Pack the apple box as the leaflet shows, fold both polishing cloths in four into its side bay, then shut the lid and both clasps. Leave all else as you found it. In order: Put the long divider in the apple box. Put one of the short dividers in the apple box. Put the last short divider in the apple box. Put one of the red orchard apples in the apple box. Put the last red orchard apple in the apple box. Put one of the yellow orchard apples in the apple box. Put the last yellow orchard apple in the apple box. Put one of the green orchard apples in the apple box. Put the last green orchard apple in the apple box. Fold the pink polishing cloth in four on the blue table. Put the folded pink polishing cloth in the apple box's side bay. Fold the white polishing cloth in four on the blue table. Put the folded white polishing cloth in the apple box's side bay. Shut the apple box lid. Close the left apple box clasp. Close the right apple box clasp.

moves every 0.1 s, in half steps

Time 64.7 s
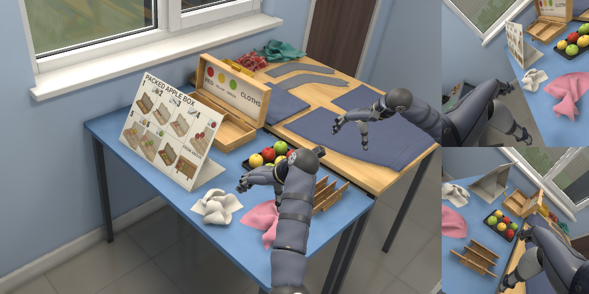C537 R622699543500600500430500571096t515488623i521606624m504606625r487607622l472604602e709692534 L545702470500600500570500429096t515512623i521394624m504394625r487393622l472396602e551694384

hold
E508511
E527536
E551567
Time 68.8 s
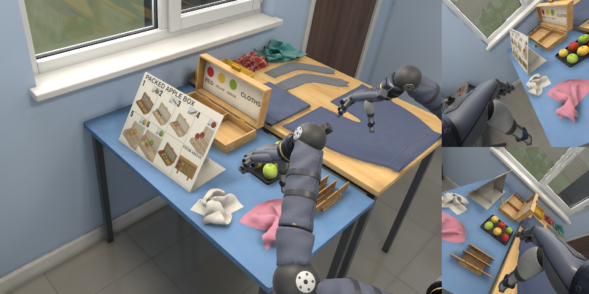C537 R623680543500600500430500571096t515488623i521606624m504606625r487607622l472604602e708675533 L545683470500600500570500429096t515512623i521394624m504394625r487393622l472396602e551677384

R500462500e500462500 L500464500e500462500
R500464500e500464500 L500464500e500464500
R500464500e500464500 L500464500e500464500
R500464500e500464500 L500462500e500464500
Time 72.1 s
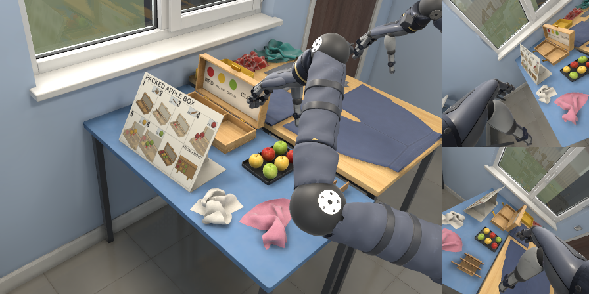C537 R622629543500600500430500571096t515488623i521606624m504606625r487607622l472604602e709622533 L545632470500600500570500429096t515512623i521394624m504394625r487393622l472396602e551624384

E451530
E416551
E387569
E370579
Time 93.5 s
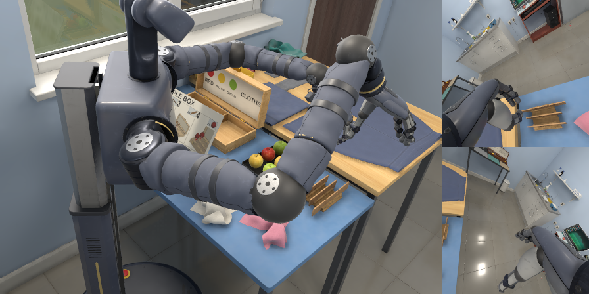C537 R596629448500600500600500509096t515488623i521606624m504606625r487607622l472604602e534622388 L609700540500600500413500550019t515469623i523436625m506435625r490460565l479461559e525657602

L522574484500520500500
L520574483498520499500t500502501
L520576483498518499500
L519576484500518500500
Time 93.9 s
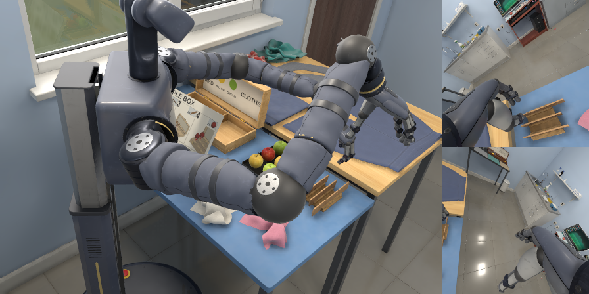C537 R596629448500600500600500509096t515488623i521606624m504606625r487607622l472604602e534622388 L613716536499600500422500562024t515473624i523434625m506434625r490460566l479461560e528666596

L520574483500520500500
L520574483501520498500e514530458
L515558486500514497500e510524467
L506528495e506510485
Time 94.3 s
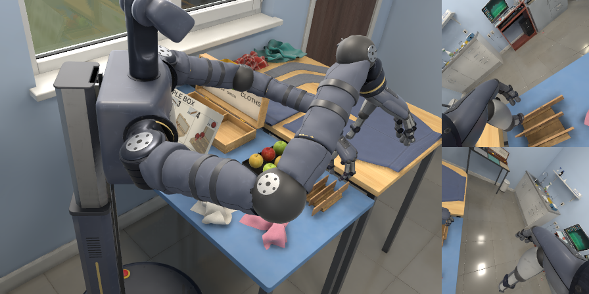C537 R596629448500600500600500509096t515488623i521606624m504606625r487607622l472604602e534622388 L617730533500600500430500571024t515473624i523434625m506434625r490460566l479461560e531672588

Le502502497
L499498502500500500500
hold
hold
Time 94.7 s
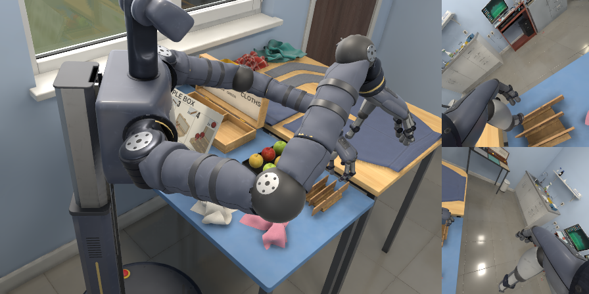C537 R596629448500600500600500509096t515488623i521606624m504606625r487607622l472604602e534622388 L617730533500600500430500571024t515473624i523434625m506434625r490460566l479461560e531672587

L500518500t500495500i500504500m500505500
L503538500
L501546498t500498500i501500500m501500500
L501544498t501491498i500504499m500503499r500500499l500500499
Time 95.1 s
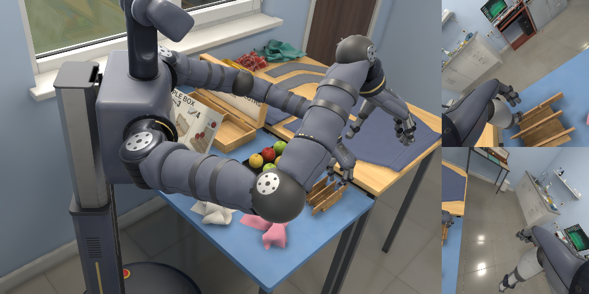C537 R596629448500600500600500509096t515488623i521606624m504606625r487607622l472604602e534622388 L617737533500600500430500571017t515468624i524437625m506437625r490460566l479461560e531676585

L502544501t500499500i501500500m500501500r500500501l500501500
L503544500t501494498i499503499m500504499r500500499l500500499
L501544498500502500500t500503501i500500501m500500501r500500501l501500500
L501542498
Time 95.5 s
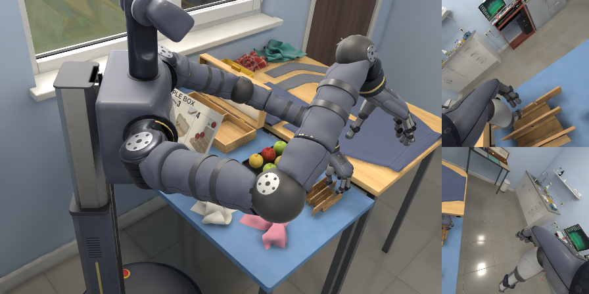C537 R596629448500600500600500509096t515488623i521606624m504606625r487607622l472604602e534622388 L618746533500600500430500572010t516464623i523439625m506440625r490460565l479461559e531680581

L501526498l500500501
hold
hold
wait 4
L501498498
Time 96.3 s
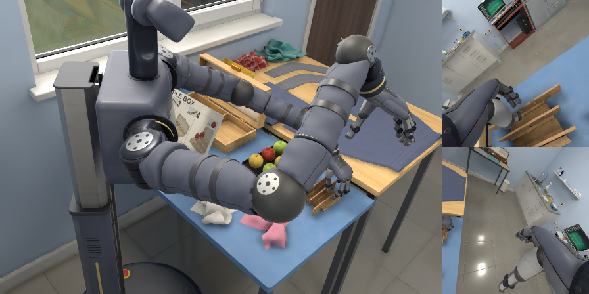C537 R596629448500600500600500509096t515488623i521606624m504606625r487607622l472604602e534622388 L618749533500600500431500572014t515467625i524439626m506439626r490460566l478461560e531682579

hold
hold
hold
L500502500
L500508500
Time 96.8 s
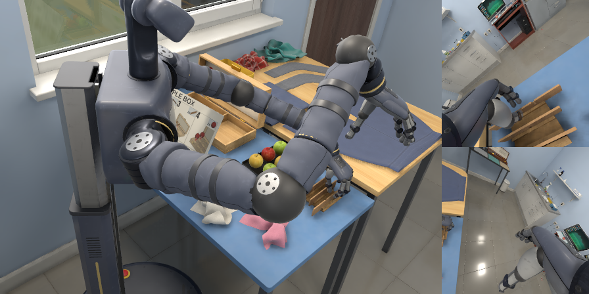C537 R596629448500600500600500509096t515488623i521606624m504606625r487607622l472604602e534622388 L618749533500600500431500572014t515467625i524439626m506439626r490460566l478461560e532682579

L499512502
L499512502
L500510500
L500512500
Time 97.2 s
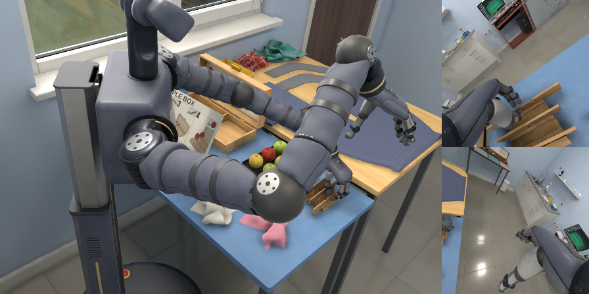C537 R596629448500600500600500509096t515488623i521606624m504606625r487607622l472604602e534622388 L618752533500600500431500572014t515467625i524439626m506439626r490460566l478461560e531683577

L500512500
L500512500
L500510500
hold
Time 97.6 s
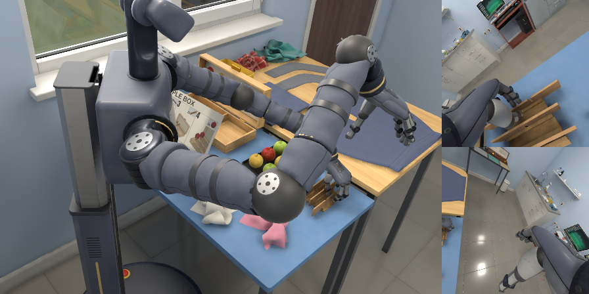C537 R596629448500600500600500509096t515488623i521606624m504606625r487607622l472604602e534622388 L618755533500600500431500572014t515467625i524439626m506439626r490460566l478461560e531684576

hold
Lt500499500i500502500m500502500
Lt500494500i500506500m500506500
Li500506500
Lt500495500i500507500m500506500
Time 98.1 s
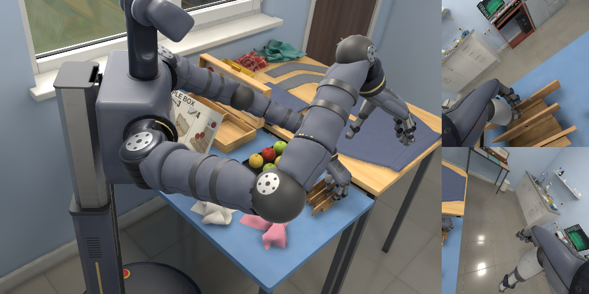C537 R596629448500600500600500509096t515488623i521606624m504606625r487607622l472604602e534622388 L618754533500600500431500572003t515462625i524444626m506444626r490460566l478461560e531684576

Lt500495500i500506500m500506500
Lt500498499i500503499m500502499
Lt501486495i498506497m500505497r500500498l501500498
Lt503476489i497510495m499509494r500500497l501500497
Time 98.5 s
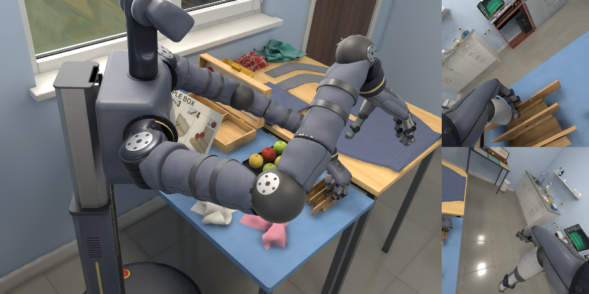C537 R596629448500600500600500509096t515488623i521606624m504606625r487607622l472604602e534622388 L618754533500600500431500572000t515461624i524447626m506446626r490460565l479461559e531684576

Lt503471486i496513493m499512492r500500497
Lt503473487i497514494m499512493r500500497l501500497
Li497515494m499513493r500500497
Lr500500497l500500498
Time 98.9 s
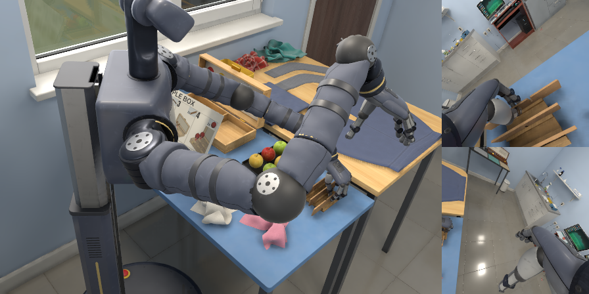C537 R596629448500600500600500509096t515488623i521606624m504606625r487607622l472604602e534622388 L618754533500600500431500572000t515459624i525446626m506446625r490460562l479461556e531684576

L499492502i495515493r500500497l500500498
L497482500
L499472502r500499497l500499498
L500468500e501480518
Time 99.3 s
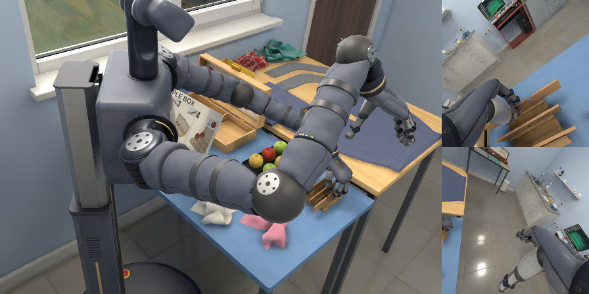C537 R596629448500600500600500509096t515488623i521606624m504606625r487607622l472604602e534622388 L618750533500600500431500572000t515459624i523446626m506446625r490460558l479460553e531683578

L500460500
L500450500t504474488r499499499l500499499
L500442500
L500436500
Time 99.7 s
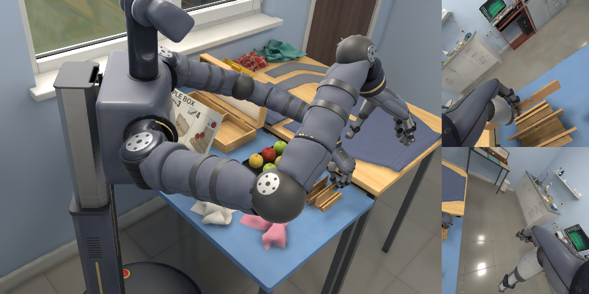C537 R596629448500600500600500509096t515488623i521606624m504606625r487607622l472604602e534622388 L618739533500600500431500572000t515459624i523446626m506446625r490459557l478459552e532678583

L498452499r500499499l500499499
L500478500
hold
L500500500
hold
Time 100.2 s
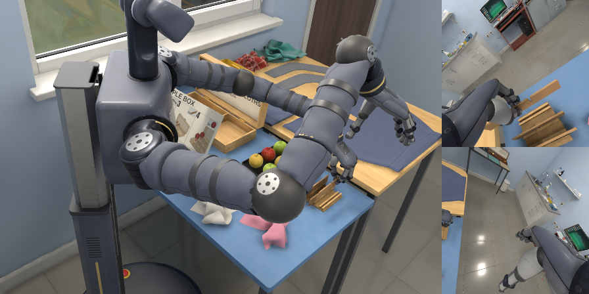C537 R596629448500600500600500509096t515488623i521606624m504606625r487607622l472604602e534622388 L618735533500600500431500572000t515459624i523446626m506446625r490458556l478458551e532675584

hold
L488486513500494500500
L468464533500484500500
L451450549500480500500
